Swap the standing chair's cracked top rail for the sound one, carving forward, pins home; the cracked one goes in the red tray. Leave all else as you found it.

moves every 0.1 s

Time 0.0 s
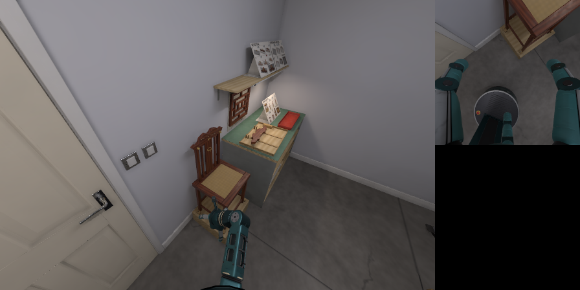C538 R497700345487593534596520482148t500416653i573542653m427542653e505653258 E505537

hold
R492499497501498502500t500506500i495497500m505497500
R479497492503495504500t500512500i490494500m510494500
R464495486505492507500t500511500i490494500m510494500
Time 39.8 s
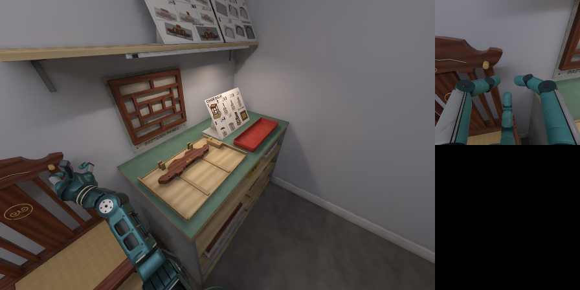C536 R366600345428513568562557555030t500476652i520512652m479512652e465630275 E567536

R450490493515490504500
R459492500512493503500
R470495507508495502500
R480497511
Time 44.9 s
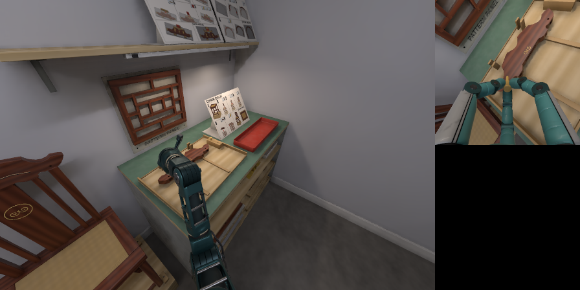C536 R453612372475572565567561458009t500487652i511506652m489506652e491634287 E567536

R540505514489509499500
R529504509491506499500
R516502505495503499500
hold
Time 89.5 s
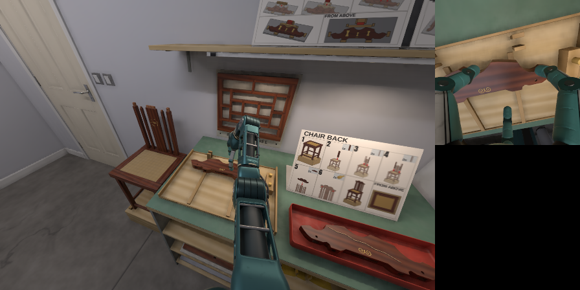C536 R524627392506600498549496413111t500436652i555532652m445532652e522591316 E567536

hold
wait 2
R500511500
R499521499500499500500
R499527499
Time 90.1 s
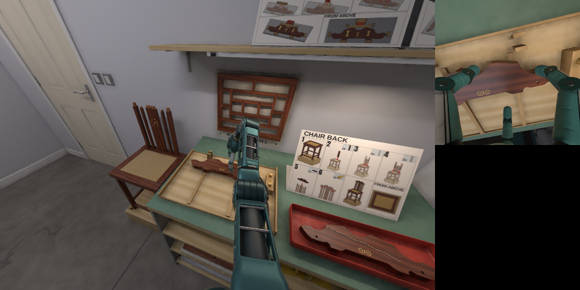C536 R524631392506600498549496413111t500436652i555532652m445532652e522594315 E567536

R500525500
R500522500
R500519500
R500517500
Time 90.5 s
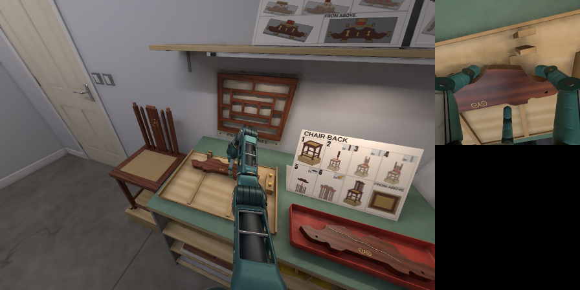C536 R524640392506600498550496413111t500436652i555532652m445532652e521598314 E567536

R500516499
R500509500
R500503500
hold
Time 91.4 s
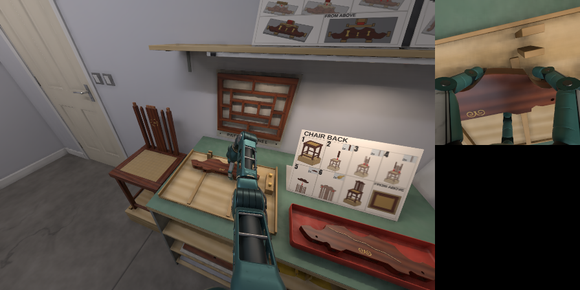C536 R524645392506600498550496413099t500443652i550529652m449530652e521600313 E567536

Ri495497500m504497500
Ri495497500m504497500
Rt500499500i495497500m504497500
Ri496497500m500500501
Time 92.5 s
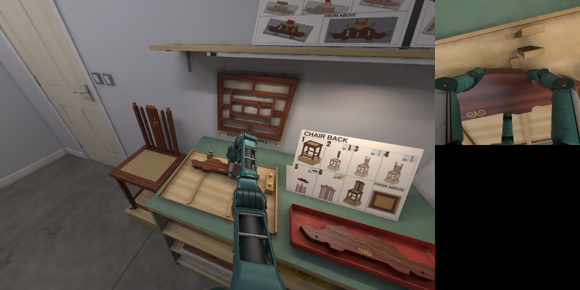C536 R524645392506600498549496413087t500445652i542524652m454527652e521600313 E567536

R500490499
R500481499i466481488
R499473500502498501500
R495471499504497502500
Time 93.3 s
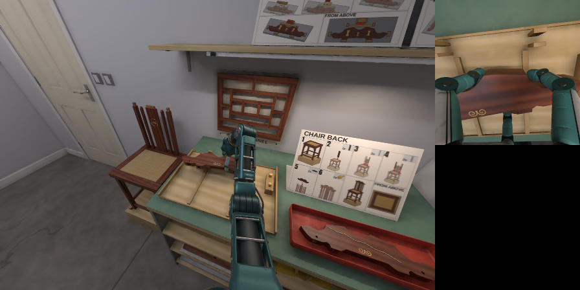C536 R515629390502599514560510421087t500446652i541524652m454527652e519606311 E567536

R460485492514487505500i465481488m537481489
R459487493514487505500i465482488m537481489
R458489493514487505500i465482488m537481489
R458489493515487506500i465482488m537481489
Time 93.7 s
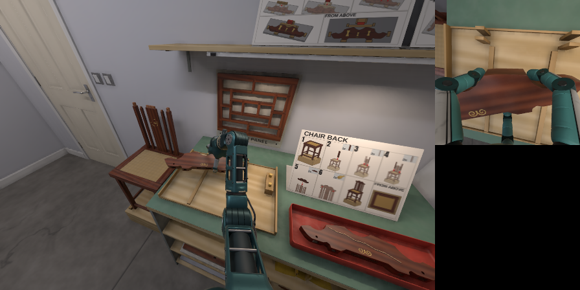C536 R498624388493594533573528438087t500447652i541524652m454527652e513615306 E567536

R458490493515488506500i465482488m537481489
R459491493514488506500i465482488m537481489
R458491492514487505500i465482488m537481489
R458491493514487505500i465482488m537482489
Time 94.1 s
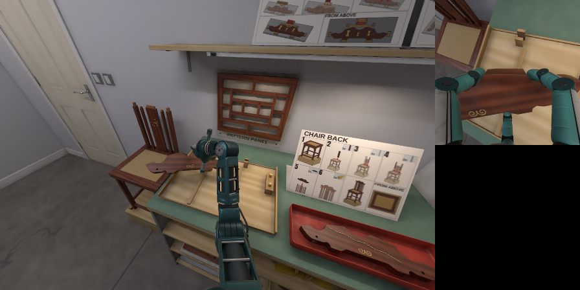C536 R480621386479584550580544459086t500447652i541524652m454527652e508623300 E567536

R458491493514487505500i465483488m537482489
R458491493514487505500i465483488m537482489
R458491493514487505500i465483488m537482490
R458491493514487506500i465483488m537482490
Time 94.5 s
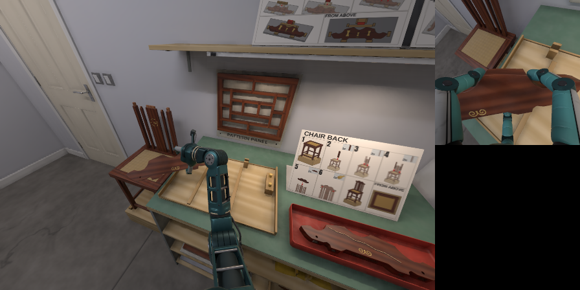C536 R462617384465571561583554485086t500447652i541524652m454527652e503628296 E567536

R459491493514487506500i464483488m538482489
R463491494513488505500i465483488m538482489
R470491495511490504500i465484488m538482489
R478493496508493503500i465484488m538483489
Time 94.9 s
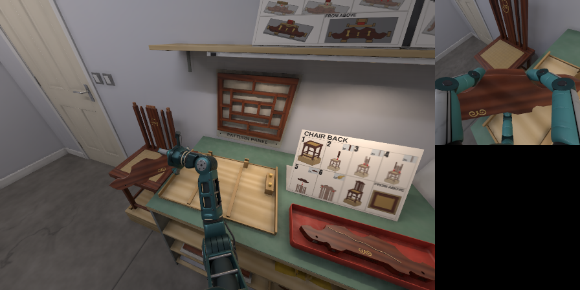C536 R446614382450556566580559510086t500447652i541524652m454527652e499630293 E567536

R489495498504496502500i465484488m538483489
Ri464484488m538483489
Ri464484488m538483489
R501499499499500502500i464485488m538483489
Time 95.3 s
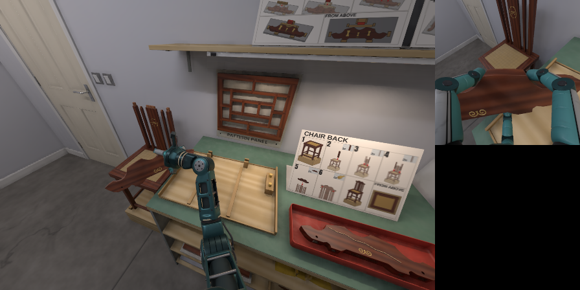C536 R443613382448553567579559515086t500447652i541524652m453527652e498630293 E567536

Ri464485488m538483489
Ri464485488m538484489
R500498499499500501500i464485488m538484489
Rt500524496i464485488m538484489
Ri464485488m538484489
R500498499499500501500i464485488m538484489
Ri464485488m538484489
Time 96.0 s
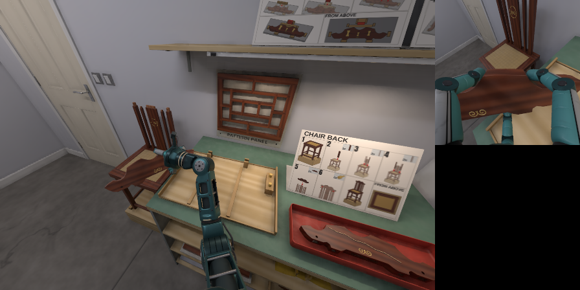C536 R442613382447553566579560515086t500447652i541524652m453527652e498630293 E567536

Ri464485488m538484489 B497500496
Ri463485488m538484489 B491500488
Ri463485488m538484489 B483500478
R500498498t500523496i463486488m538484489 B477501469
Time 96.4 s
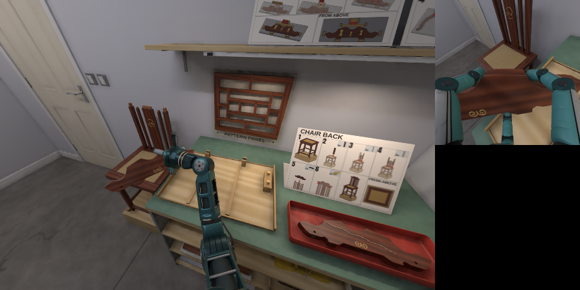C536 R442613381447553566578560515086t500447652i541524652m453527652e498630293 E567536

Ri463486488m538484489 B470501460
Ri463486488m539484489 B464502453
R501499499i463486488m539484489 B458502446
Ri463486487m539484489 B454503439
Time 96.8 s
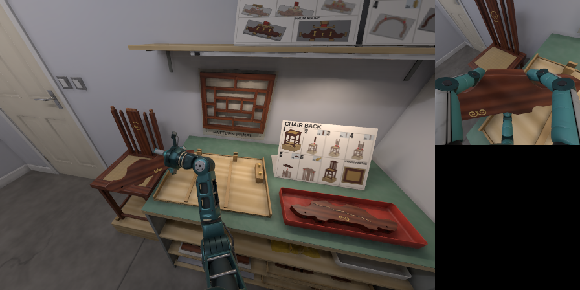C536 R443613382447553566579560515086t500447652i541524652m453527652e499630294 E567536

R500498499i463486487m539484489 B449503433
R501498500499501501500i463486487m539484489 B444504428
Ri463486488m539484489 B441504424
Ri463486488m539484489 B438505419
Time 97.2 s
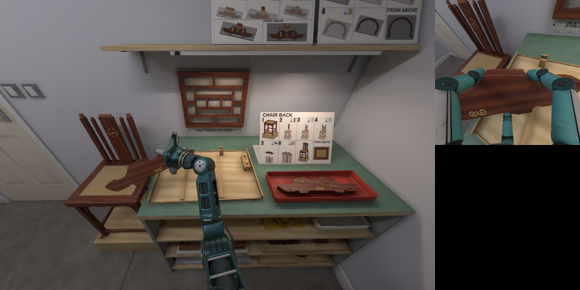C536 R443613382447553567578560514086t500447652i541524652m453527652e499630294 E567536

Ri463486488m539484489 B436505417
Rt500522496i463486488m539485489 B435505415
Ri463487488m539485490 B434505415
Ri463487488m539485490 B434505414
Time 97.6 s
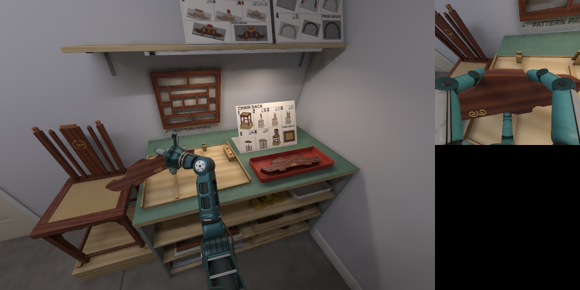C536 R443613382447553567578560514086t500447652i541523652m453527652e499630294 E567536

Ri463487488m539485490 B435505416
Ri463487488m539485489 B437505417
Ri463487488m539485489 B439505420
Rt500522497i463487488m539485489 B443505425
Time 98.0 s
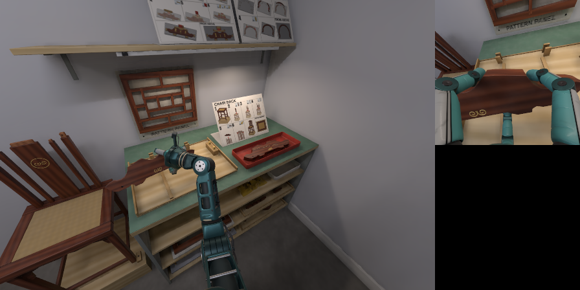C536 R443613382447553567579560514086t500447652i541523652m453527652e499630294 E567536

Ri462487488m539485489 B446504431
Rt500521497i462487488m539485489 B451504437
Ri462487488m539485489 B455503443
Ri462488488m539485489 B461503450
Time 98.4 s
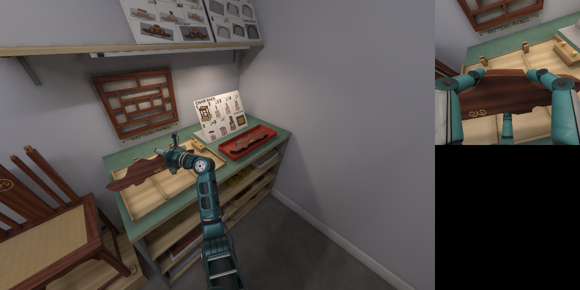C536 R443613382448553567579560514086t500447652i540523652m453527652e500630294 E567536

R500498499i462488488m539485489 B467502459
Ri462488488m539485489 B473502466
Ri462488488m539485489 B479501475
R501499500i462488488m540485489 B486501483
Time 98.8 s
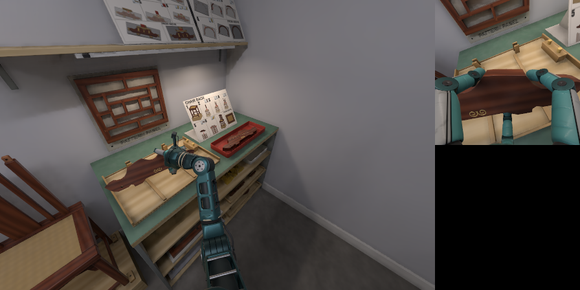C536 R443613382448553567579560514086t500447652i540523652m453527652e499630293 E567536

R500499499499499501500i462488488m540485489 B494501492
Ri462488488m540485489
Ri462488488m540485489
Rt500520497i462488488m540485489
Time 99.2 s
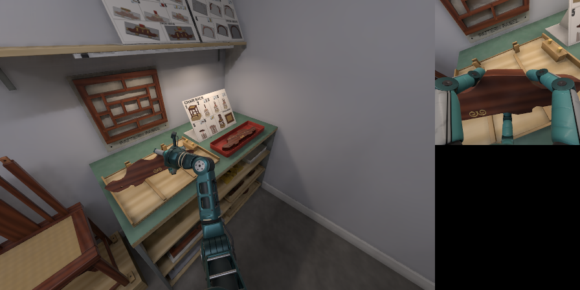C536 R442613381447553566578560514086t500447652i540523652m453527652e498630292 E567536

Ri462488488m540485489
Ri462489488m540485489
Ri462489488m540485489
Ri462489488m540485489
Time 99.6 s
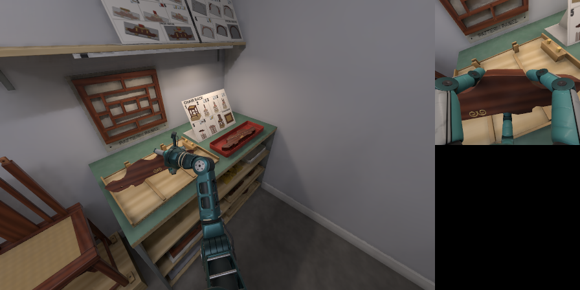C536 R443613381447553566578560514086t500447652i540523652m453527652e498630293 E567536

Ri462489488m540485489
Ri462489488m540485489
Ri461489487m540485489
Ri461489487m540485489 B499500500
Ri461489487m540485489 B494500500
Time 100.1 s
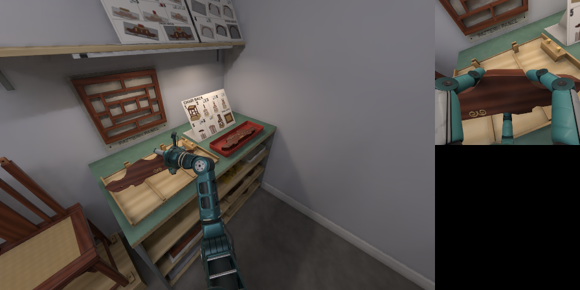C536 R442613381447553566578560514086t500447652i540523652m453527652e498630293 E567536

Rt500519497i461489488m540485489 B486500500
Ri461489488m540485489 B477500502
Ri461490488m540486489 B468500506
Ri461490488m540486489 B460499507
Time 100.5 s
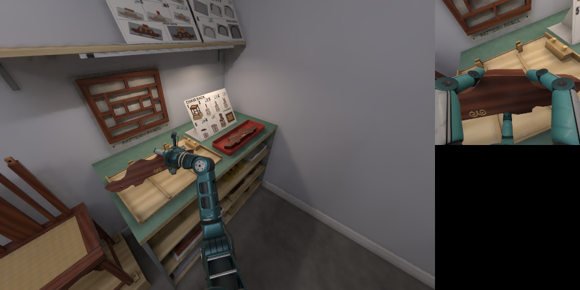C536 R442613381447553566578560515086t500447652i540523652m453527652e500630293 E567536

Ri461490488m540486489 B452499507
Ri461490488m540486489 B445499506
Ri461490488m540486489 B439499504
Ri461490488m540486489 B435499504
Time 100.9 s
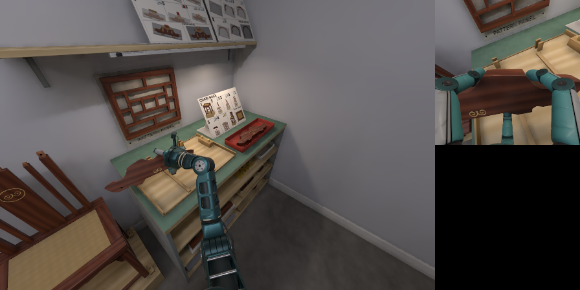C536 R442613381447553566578560514086t500447652i540523652m453527652e501630294 E567536

Ri461490488m540486489 B431498503
Ri461490488m540486489 B428498502
Ri461490488m540486489 B426499499
Rt500518498i461490488m540486489 B426499497
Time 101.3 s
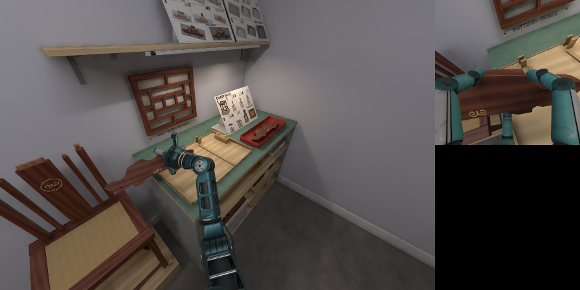C536 R443613381447553566578560514086t500447652i540523652m453527652e502630294 E567536

Ri461491488m540486489 B427499498
Ri461491488m540486489 B429499499
Ri461491488m540486489 B432499498
Ri461491488m540486489 B436499497
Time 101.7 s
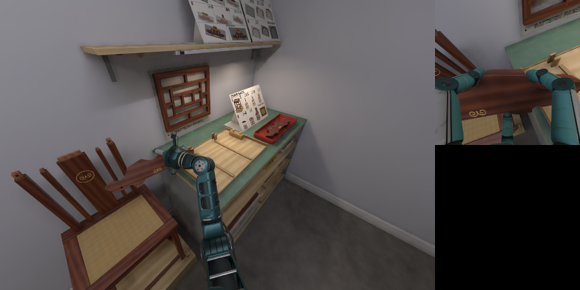C536 R443613381447553566579560514086t500447652i540523652m453527652e502630294 E567536

Ri461491488m540486489 B442499497
Ri461491488m540486489 B448499497
Ri461491488m540486489 B455499497
Ri461491488m540486489 B463499497
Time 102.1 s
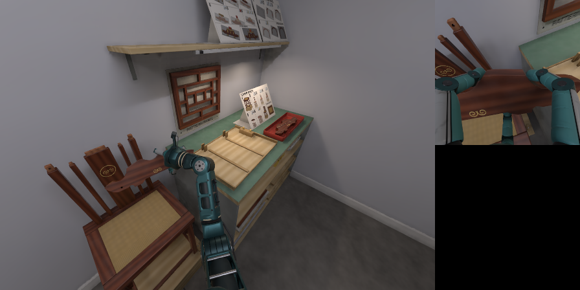C536 R443613382447553566579560514086t500447652i540523652m453527652e501630294 E567536

Ri461491488m540486489 B471499497
Ri461491488m540486489 B480499497
Ri461491488m540486489 B489499498
Ri461491488m540486489
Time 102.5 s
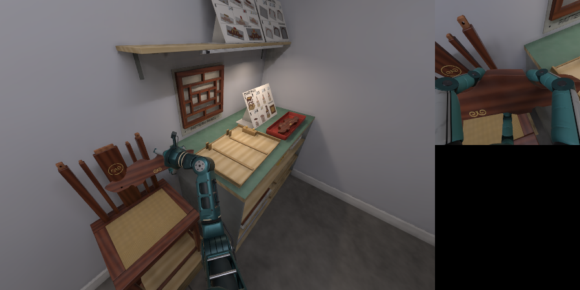C536 R443613382447553566579560514086t500447652i540523652m453527652e499630293 E567536

Ri461491488m540486489
Ri461491488m540487489
Ri461491488m540487489
Ri461491488m541487489
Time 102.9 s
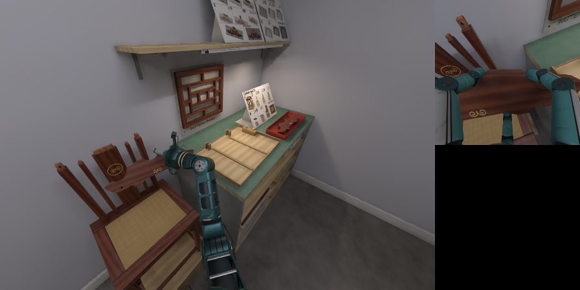C536 R443613381447553566578560514086t500447652i540523652m453527652e498630293 E567536

Ri461491488m541487489
Ri461491488m541487489
Ri461491488m541487489
Ri461491488m541487489
Rt499517498i461491488m541487489
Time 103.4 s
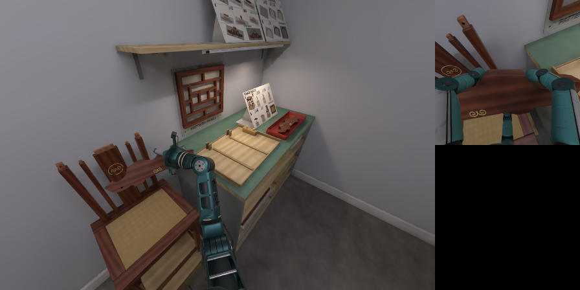C536 R443613381447553566578560514086t500447652i540523652m453527652e498630293 E567536

R499497499t499517498i461491488m541487489 B500500500
R490491500502499503500t499517498i461491488m541487489
R480483501504499505500t499517498i461491488m541487489
R469475502507498507500t499517498i461491488m541487489
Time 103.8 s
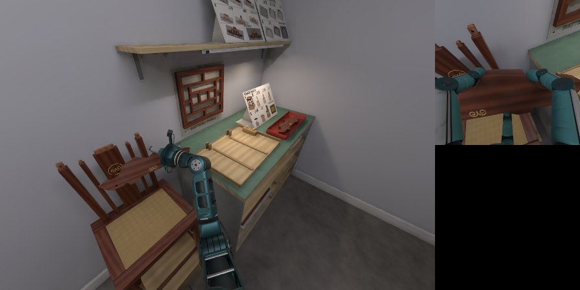C536 R437608382444548568576562518086t500447652i540523652m453527652e496629293 E567536

R463469503509498508500t499517498i462491488m541487489
R460466502509497509500t499517498i462491488m541487489
R460465501509497510500t499517498i462491488m541487489
R460465501509497510500t499517498i462491488m541487489
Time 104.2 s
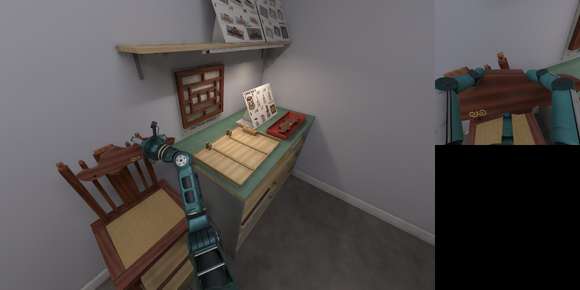C536 R420595383437531571567568530086t500447652i540523652m453527652e489625295 E567536

R460465502510497509500t499517498i462491488m541487489
R459466503510497509500t499517498i462491488m541487489
R458467504510498510500t499517498i462491488m541487489
R458471505509498510500t499517498i462491488m541488489
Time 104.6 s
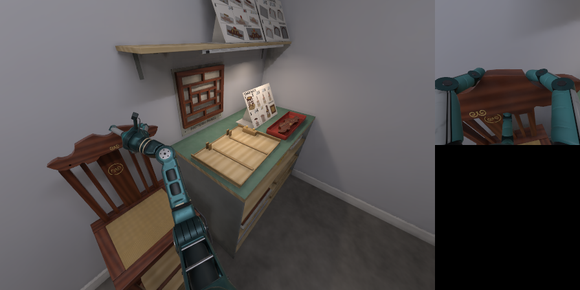C536 R402581385431513572557570543086t500447652i540523652m453527652e480616298 E567536

R460475507509497509500t499517498i462491488m541488489
R467486508507497507500t499517498i462491489m541488489
R476495509505498505500t499517498i462491489m542488489
R488500506t499517498i462491489m542488489
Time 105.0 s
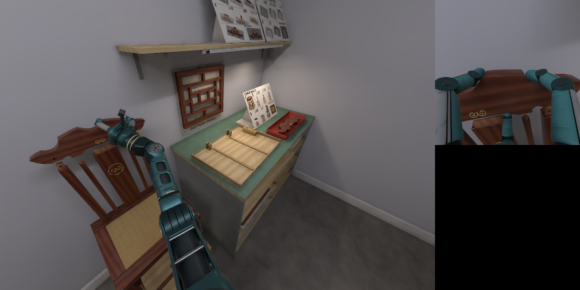C536 R389576389429500570551570551086t500447652i539523652m452528652e472604302 E567536

Rt499517498i463491489m542487489
Rt499517498i463491489m542487489
R501498498t499517498i463491489m542488489
Rt499517498i463491489m542488489
Rt499517498i463491489m542488489
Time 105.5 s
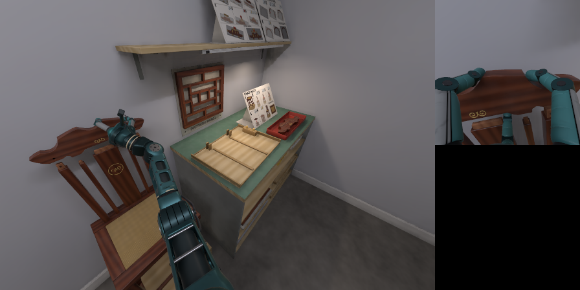C536 R389576389428500570550569551086t500447652i539523652m452528652e472603302 E567536

Rt499517498i463491489m542488489
Rt499517498i463491489m542488489
Rt499517498i463491489m542488489
Rt499517498i464491489m542488489
Rt499517498i464491489m542488489
Rt499517498i464491489m542488489
R501498499t499517498i464491489m542488489
R501497498t499517498i464491489m542488489
Rt499517498i464491489m542488489
R501498499t499517498i464491489m542488489
Rt499517498i464491489m542488489
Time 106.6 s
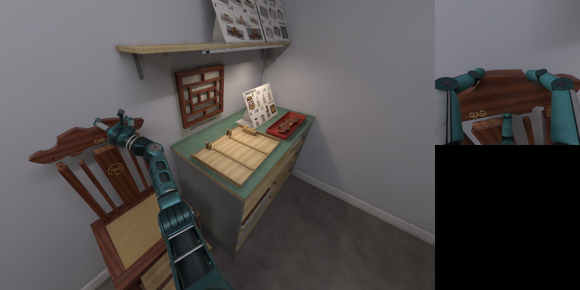C536 R389576389428500570550569551086t500447652i539523652m452528652e472603302 E567536

Rt499517498i464491489m542488489
R501501499499500502500t499517498i464491489m542488489
R502505499499499504500t499517498i464491489m542488489
R502510499499498504500t499517498i464491489m542488489
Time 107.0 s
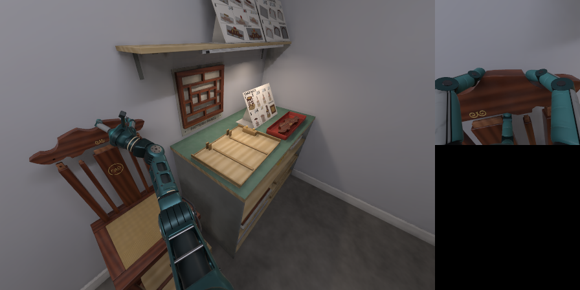C536 R389578389428499569548571552086t500447652i539523652m452528652e472604302 E567536

R502509500t499517498i464491489m542488489
R501508500t499517498i464491490m542488489
R501506499499500501500t499517498i465491490m543488489
R501507499t499517498i465491490m543488489
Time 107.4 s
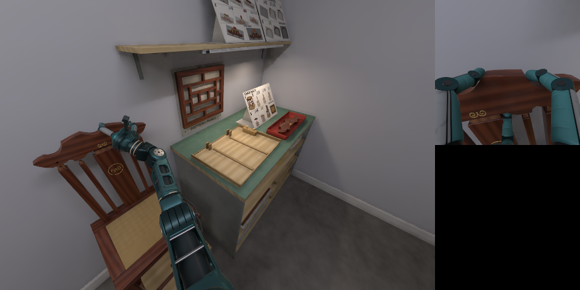C536 R390582389427498569547571552086t500447652i539523652m452528652e472604302 E567536

R501508499t499517498i465491490m543488489
R501511499t499517498i465491490m543489489
R500512499t499517498i465491490m543489489
R499513500t499517498i465491490m542489489
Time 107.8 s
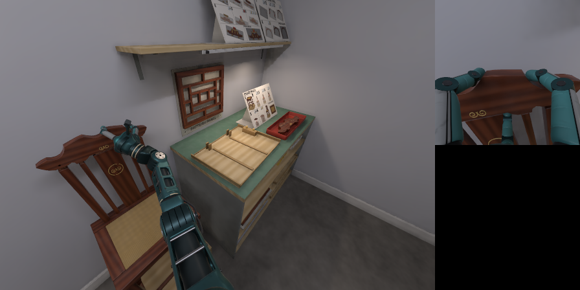C536 R390586389427498569547572552086t500447652i539523652m452528652e472605302 E567536

R499508500t499517498i465491490m543489489
R500500500t499517498i465491490m543489489
Rt499517498i465491490m543489489
Rt499517498i465491490m543489489
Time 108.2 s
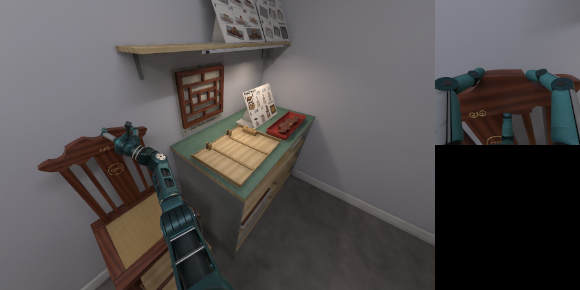C536 R390587389427498569547571552086t500447652i539523652m452528652e472605302 E567536

R500501500500500500500t499508499i483494496m521492497
Rt500499500i500500501m500500501
Ri501500500m499500500
Rt500499500i501501500m499501500
Rt500498500i501501500m499501500
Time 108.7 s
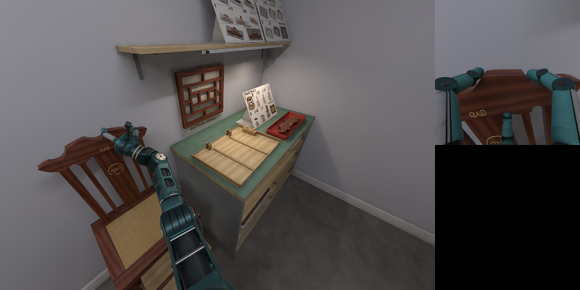C536 R390587389427498569547571552090t500445652i541524652m451529653e472605302 E567536

Rt500498500i502501500m498501500
R500500499t500494500i510506500m494504500
Rt500494500m493504500
Rt500497500m493504499
